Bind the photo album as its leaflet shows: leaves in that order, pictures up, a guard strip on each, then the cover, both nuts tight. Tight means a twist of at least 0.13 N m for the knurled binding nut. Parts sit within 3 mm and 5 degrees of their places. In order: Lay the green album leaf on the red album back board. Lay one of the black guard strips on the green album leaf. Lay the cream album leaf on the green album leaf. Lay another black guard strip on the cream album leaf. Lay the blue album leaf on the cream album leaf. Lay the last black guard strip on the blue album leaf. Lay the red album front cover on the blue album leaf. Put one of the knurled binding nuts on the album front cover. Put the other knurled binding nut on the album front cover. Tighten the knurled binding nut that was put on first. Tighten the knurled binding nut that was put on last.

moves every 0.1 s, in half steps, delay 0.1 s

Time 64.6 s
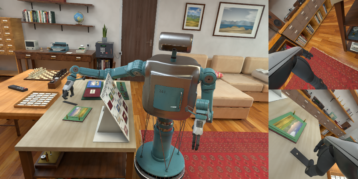C521 R385638543500600500463500407016t516525605i517568606m506544572e455602594 L600659460504599516527483595096t515512623i521394624m504394625e641649520

Rt500497501m500500502
Ri500502501
hold
R501508501
R503522503
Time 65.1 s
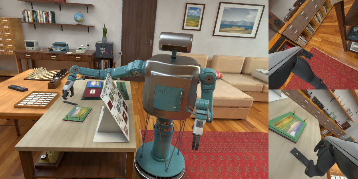C521 R385638543500600500463500407021t516522606i517572608m506544574e455602594 L600659460504599516527483595096t515512623i521394624m504394625e641649520

R504534504500502500500
R504542507500504500500
R503538506
R503530503
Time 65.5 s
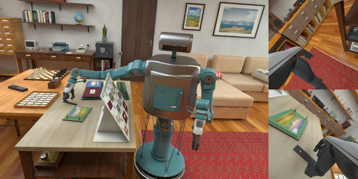C521 R386646544500600500462500408021t516522606i517572608m506544574e457606594 L600659460504599516527483595096t515512623i521394624m504394625e641649520

R501522501
R501518501
R500512500
Re501496504
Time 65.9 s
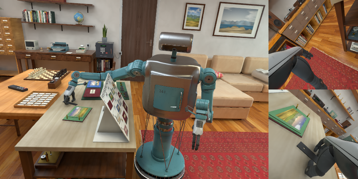C521 R386650544500600500462500408021t516522606i517572607m506544574e458607594 L600659460504599516527483595096t515512623i521394624m504394625e641649520

hold
Ri499501501
hold
Rt501503500i500498501
Rt501505500i500496501
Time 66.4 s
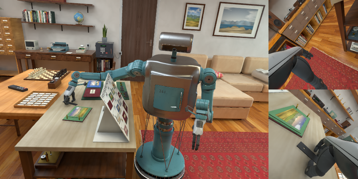C521 R386650544500600500462500408021t516522606i517571607m506544574e458606595 L600659460504599516527483595096t515512623i521394624m504394625e641649520

hold
Ri500496501
Ri500496501
Rt500502501i500496501
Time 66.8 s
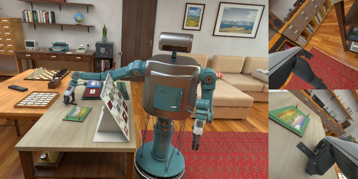C521 R386650544500600500462500408015t517526606i517568607m506543574e458606595 L600659460504599516527483595096t515512623i521394624m504394625e641649520

Rt500503501i500496501
Ri500496501
R500504503t501504500i501496501
R500494503t500501500i500500501
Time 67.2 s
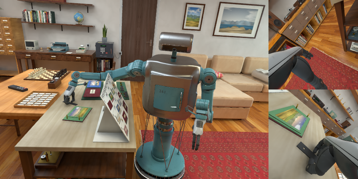C521 R386650544500600500462500408011t517528606i518563607m506543574e458606595 L600659460504599516527483595096t515512623i521394624m504394625e641649520

R501488501t500501499i500498499m500500499
R500480500t500502498i500497498m500500497
R500478500
R500480500t501504498i501495498m500500497
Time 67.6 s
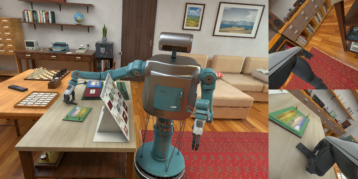C521 R386647544500600500462500408010t517528607i518563608m506544573e457605595 L600659460504599516527483595096t515512623i521394624m504394625e641649520

R500480500t500503499m500500497
R500476500m500500497
R500474500m500500497
R500474500
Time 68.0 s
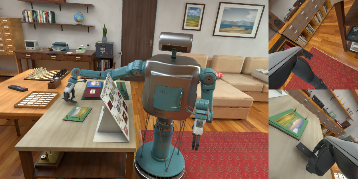C521 R386642544500600500462500408010t518529607i518563608m506544569e457603595 L599659460504599516527483595096t515512623i521394624m504394625e641649520

R500478500m500500497
R499484499
R500492500
R500498500m500501499
